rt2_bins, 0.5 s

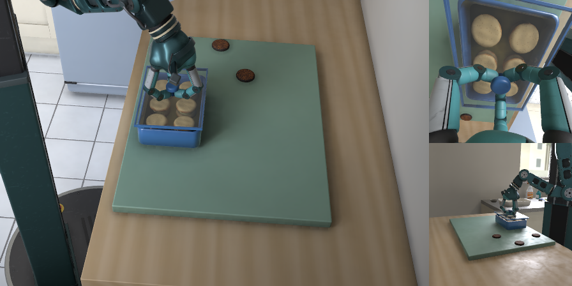R 214 -183 991, 0 1 -100, -73 68 0, 9, tips 0 -13 135, 11 6 136, -10 6 136. Base. Camera -48 -1098 1829, 26 65 -72, 94 -33 4

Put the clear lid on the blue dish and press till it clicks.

0 129 129 126 131 132 126 255 128 128 128 128 128 128 128 128 128 128 128 128
